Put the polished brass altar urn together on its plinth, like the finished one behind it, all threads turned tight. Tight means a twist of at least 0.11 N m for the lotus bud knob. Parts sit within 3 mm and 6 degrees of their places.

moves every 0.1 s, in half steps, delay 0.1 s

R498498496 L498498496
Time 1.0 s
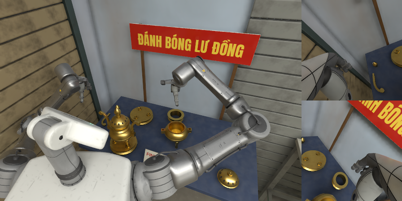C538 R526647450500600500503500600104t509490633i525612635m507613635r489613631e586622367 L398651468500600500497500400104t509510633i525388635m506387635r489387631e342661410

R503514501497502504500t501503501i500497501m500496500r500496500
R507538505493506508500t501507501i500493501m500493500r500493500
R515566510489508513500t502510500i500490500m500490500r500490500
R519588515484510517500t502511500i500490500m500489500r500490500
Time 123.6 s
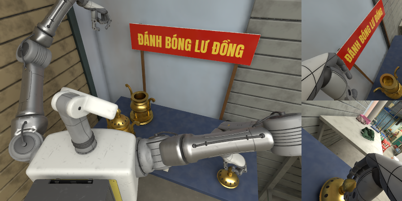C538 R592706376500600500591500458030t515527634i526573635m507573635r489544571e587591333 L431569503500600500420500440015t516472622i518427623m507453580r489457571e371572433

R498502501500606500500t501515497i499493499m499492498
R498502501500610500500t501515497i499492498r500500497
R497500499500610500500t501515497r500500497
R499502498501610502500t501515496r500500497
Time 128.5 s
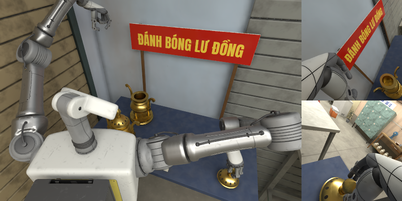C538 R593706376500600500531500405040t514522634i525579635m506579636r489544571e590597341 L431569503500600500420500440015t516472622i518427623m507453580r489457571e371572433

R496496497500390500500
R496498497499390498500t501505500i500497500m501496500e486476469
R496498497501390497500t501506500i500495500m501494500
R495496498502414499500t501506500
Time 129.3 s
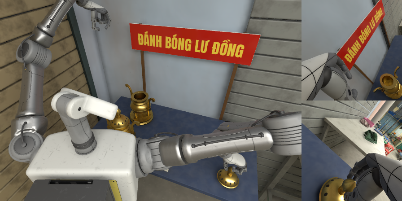C538 R592706376500600500597500474030t515527634i525574636m507573636r489544571e585588332 L431569503500600500420500440015t516472622i518427623m507453580r489457571e372572433

R497502499502566499500t502518495i499493498m500492497
R497502499502598499500t501517496r500500497
R500502500500608500500t501516496i499493498r500500497
R500502500499610503500t501516496r500500497
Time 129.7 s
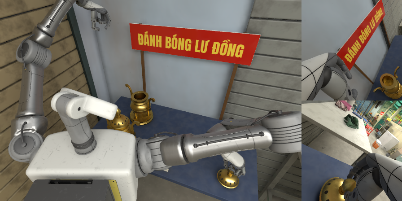C538 R592706376500600500565500424028t515528634i525573635m507572635r489544567e589595339 L431569503500600500420500440015t516472622i518427623m507453580r489457571e372573433

R500502500501610502500t501516496r500500497
R499502498500610500500t501516496r500501497
R499500498500610500500t501516496r500501497
R499500498500610500500t501516496r500501497
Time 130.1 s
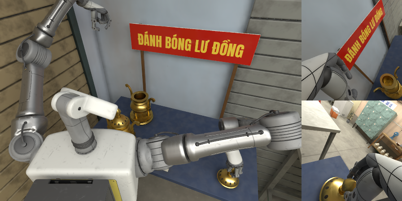C538 R592706376500600500492500400028t515528634i526573635m507572635r489544563e591598342 L431569503500600500420500440015t516472622i518427623m507453580r489457571e371572433

R501502497500608500500t501516496
R501502497501608502500t501516496r500501498e500502487
R501500497503610501500t501516496
R501500497502610499500t501516496r500502499
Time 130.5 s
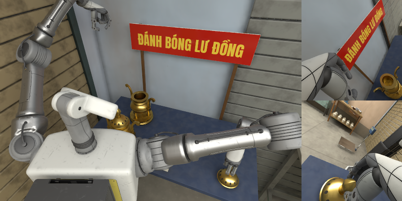C538 R592707376500600500424500435028t515528634i526573635m507572635r489545561e590597339 L431569503500600500420500440015t516472622i518427623m507453580r489457571e371572433

R500500496500612500500t501516496
R500500496500610500500t501516496
R500500496502610499500t501516496e481476460
R500500496502610499500t501516496
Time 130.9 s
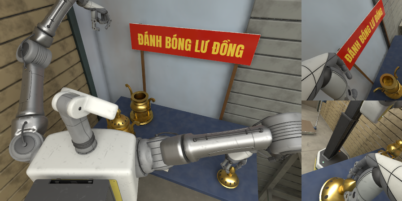C538 R593707376500600499400500508028t515528634i526573635m507572635r489547560e587592332 L431569503500600500420500440015t516472622i518427623m507453580r489457571e371573433

R498500496503610501500t501516496
R497500495503610501500t501508498i499497499m500497499
R498500496502610499500t500501500i500501500m500500501e465480428
R497500495500588500500t500499500m500501500
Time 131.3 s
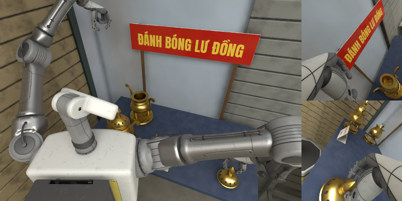C538 R593707376500600500436500577029t515527634i526574635m507573635r489547560e580586320 L431569503500600500420500440015t516472622i518427623m507453580r489457571e372573433

R497496495500546500500i500501500
Ri500501500m500501499
R499496498t500499500i500502500
Rt499497500i500504500m500503500
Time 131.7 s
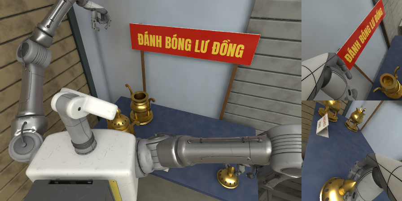C538 R593706376500600499452500588032t515526634i526575635m507575635r489547560e578585316 L431569503500600500420500440015t516472622i518427623m507453580r489457571e372573433

Ri500503500
Ri500501500
Rm500502500r500498505
R499498498502494499500t500499500i500500501r500497507
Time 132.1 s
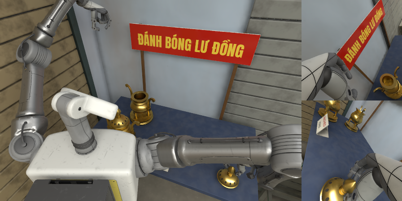C538 R593706376500600500452500588038t514524634i526578635m507578635r489546561e577585315 L431569503500600500420500440015t516472622i518427623m507453580r489457571e371572433

R500498500502456499500i500501500r500497507
R498498501500416500500i500501500r500499506
R498500501498396501500
R500500500498392501500r500500503
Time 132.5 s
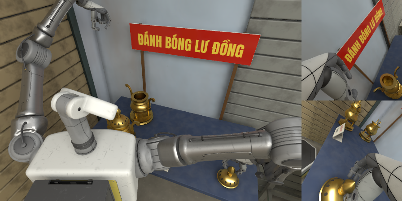C538 R593706376500600501416500554039t514523634i526578635m507579635r489544570e583587326 L431569503500600500420500440015t516472622i518427623m507453580r489457571e372573433

R499500498498390501500e534538552
R498498496498390501500
R498498496497392499500
R498498496497392499500
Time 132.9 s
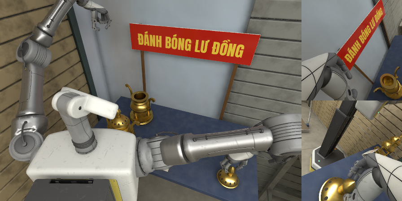C538 R593706376500600501402500478039t514523634i526578635m507579635r489544571e588594335 L431569503500600500420500440015t516472622i518427623m507453580r489457571e371572433

R498498501497390499500
R498498501497390499500
R497498499499392498500
R497498499500392500500
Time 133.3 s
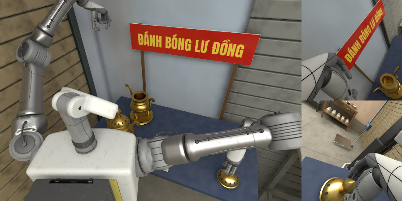C538 R592706376500600501447501415039t514523634i526578635m507579635r489544571e590597341 L431569503500600500420500440015t516472622i518427623m507453580r489457571e371572433

R499498498497392499500
R497498499497390499500
R497498499499390498500
R497498499499392498500e497494486
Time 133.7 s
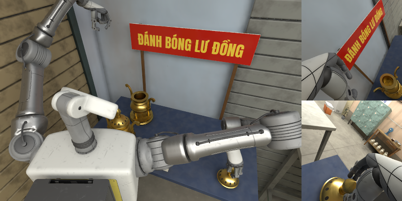C538 R592706376499600500523500403039t514523634i526578635m507579635r489544571e590597342 L431569503500600500420500440015t516472622i518427623m507453580r489457571e371572433

R496496497499392498500
R496496497500390500500t500502500i500499500m499498500
R498498496500390500500t501505500i500496500m499495500
R496498497501398497500
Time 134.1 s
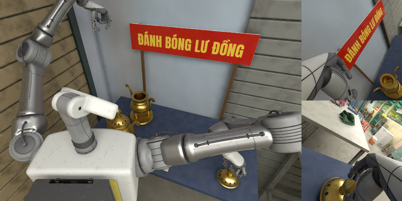C538 R593706376499600500585501448036t514525634i526577635m507577635r489544571e587592336 L431569503500600500420500440015t516472622i518427623m507453580r489457571e371572433

R496496497501436497500t501504500i500496500m500495500
R496496497500476500500t500499500i500496500m500495500
R499500498i500496500m501500500
R499504498500508500500t500501500i499500500m500499499
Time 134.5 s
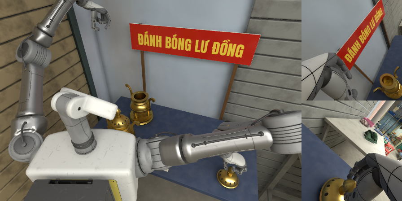C538 R592706376500600500597500475031t514526634i526573635m507573636r489544571e585588333 L431569503500600500420500440015t516472622i518427623m507453580r489457571e371572433

R497504499502544499500t501508499i499499500m500497499r500500499
R497502499502584499500t501515497i499497499m500493498r500500497
R497500499500604500500t502517495i499493498m500492497
R498500501498610501500t501516496r500500497
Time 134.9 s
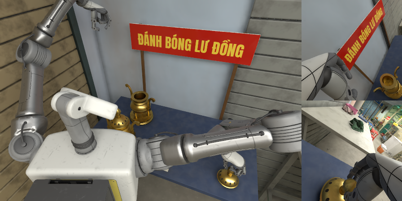C538 R592707376500600500573500431029t515528634i525573635m507573635r489544569e589594338 L431569503500600500420500440015t516472622i518427623m507453580r489457571e371572433

R500500500500610500500t501516496i499492498m499491497r500500497
R499498498500610500500t501515496r500500497
R499498498500610500500t501515496r500500497
R499500498501610502500t501516496r500501497
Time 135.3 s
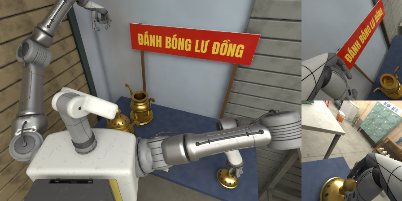C538 R592707376500600499501499400029t515528634i525573635m506573635r489544565e591598343 L431569503500600500420500440015t516472622i518427623m507453580r489457571e371572433

R499498498501610502500t501516496r500501497
R499498498502610499500t501516496r500501497e500502487
R499500498502610499500t501516496
R501498497503610501500t501516496r500501498
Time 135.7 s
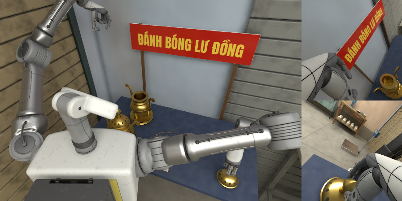C538 R592707376500600500429500429028t515528634i525573635m506573635r489545562e590598340 L431569503500600500420500440015t516472622i518427623m507453580r489457571e371572433

R503498496501610502500t501516496
R501500497500610500500t501516496r500502499
R501498497502610499500t501516496
R500498496502610499500t501516496e478472453
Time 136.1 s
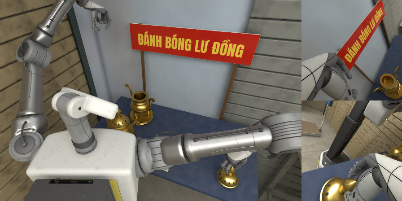C538 R593707376499600499400499501028t515528634i525573635m506573635r489547560e587592334 L431569503500600500420500440015t516472622i518427623m507453580r489457571e371572433

R500498496502610499500t500515496
R498498496502612499500t500512497i500494499m500494498
R500498496502610499500t500504499i500498499m500498499
R499498494501602497500t500499500i500501500m500501500
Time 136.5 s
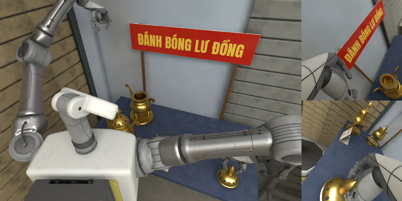C538 R593707376499600500431500573029t515528634i526573635m506573635r489547560e581586323 L431569503500600500420500440015t516472622i518427623m507453580r489457571e371572433

R497496495501566497500
R497494495502526499500t500499500i499501500
R498494496t500499500m500500499
Rt500497500i500503500m500502500
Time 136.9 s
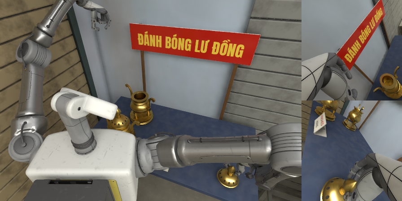C538 R593706376500600500456500590032t515527634i525575635m506576636r489547560e578585316 L431569503500600500420500440015t516472622i518427623m507453580r489457571e371572433

Rt499497500i500503500m500503500
hold
Rr500499503
Rt500499500r500499505
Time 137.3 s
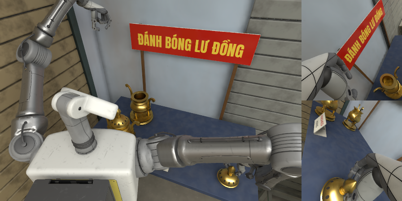C538 R593706376500600500455500589038t514524634i525578635m506578636r489547561e577585316 L431569503500600500420500440015t516472622i518427623m507453580r489457571e371572433

R499498498500478500500r500499506e511506517
R500498500499438498500r500499506
R500500500499410498500r500499505
R498500501498400501500r500498504
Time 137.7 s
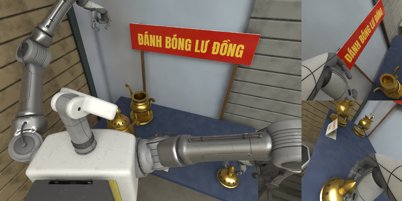C538 R593706376501600500426500567039t514523634i525578635m506578636r489545568e581586323 L431569503500600500420500440015t516472622i518427623m507453580r489457571e371572433

R497500499498396501500
R497498499498396501500r500499502
R499498498498398501500
R499498498498398501500
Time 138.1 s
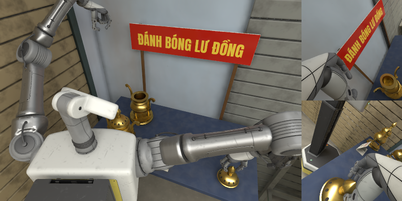C538 R593706376500600501400500498039t514523634i525578635m506578636r489543571e587592334 L431569503500600500420500440015t516472622i518427623m507453580r489457571e371572433

R497498499498398501500
R497498499498398501500
R497498499499398498500
R498498501499398498500
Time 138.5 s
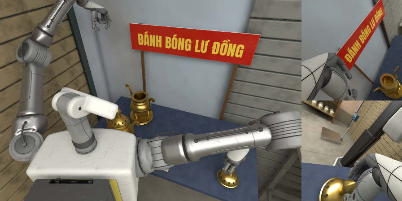C538 R593706376500600501427500431039t514523634i525578635m506578636r489544572e590596340 L431569503500600500420500440015t516472622i518427623m507453580r489457571e371572433

R497498499499396498500
R497498499497396499500e508516511
R496498500497396499500t500503500i500497500m500496500
R496498502499398498500t501504500i500496500m500495500
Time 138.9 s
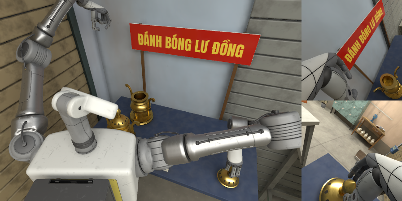C538 R593706377500600500494500400038t514524634i525578635m506578636r489544572e591598342 L431569503500600500420500440015t516472622i518427623m507453580r489457571e371572433

R497498499499420498500i501496500m500495500
R497496499500460500500t501504500i500496500m500495500
R496498497t500499500i500496500m501495500
R496502497t500499500i499500500m501499499
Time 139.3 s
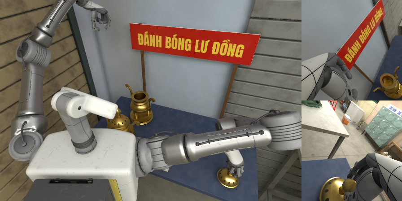C538 R593706377500600500530500405030t515527634i526573635m507573636r489544572e590597341 L431569503500600500420500440015t516472622i518427623m507453580r489457571e371572433

R497504499500524500500t500506499i500498499m500497498r500500499
R497504499500566500500t501513498i500496499m499495498r500500497
R499502498500600500500t501517496i500493498m499493498
R499500498500612500500t501515496r500500497
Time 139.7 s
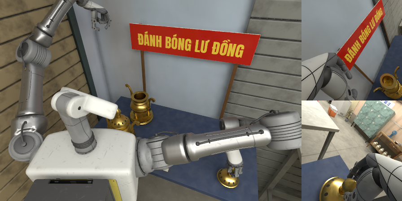C538 R592707377500600500489500401029t515528634i526573635m506572635r489544569e591598343 L431569503500600500420500440015t516472622i518427623m507453580r489457571e371572433

R501500497500612500500t501516496i499492498m500492498r500500497
R501500497500612500500t501515497r500500497
R501500497502612499500t501515497r500500497
R500500496502614499500t501515497r500501497e490486472
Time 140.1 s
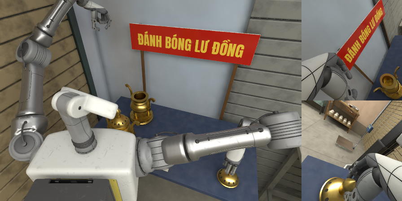C538 R593707377500600499420500439028t515528634i526573635m507572635r489544566e590597340 L431569503500600500420500440015t516472622i518427623m507453580r489457571e371572433

R500500496502614499500t501508498i499496499m500496499r500500499
R500500496503612501500t500500499i500501500m500501500r500500502
R502498495503588501500
R500496496502546499500t500499500i500501500m500501500
